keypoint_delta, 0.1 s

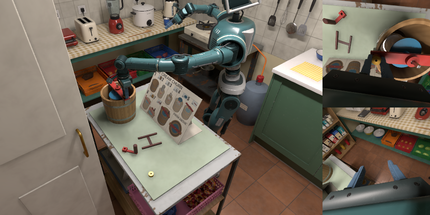R 45 633 1719, -75 64 16, 21 1 98, 65. L -207 783 1046, 0 100 0, -46 0 89, 24. Base. Camera 1835, 0 64 77, 100 0 0

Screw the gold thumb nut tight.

R500500499 L500500499520500481480500519 B500500500
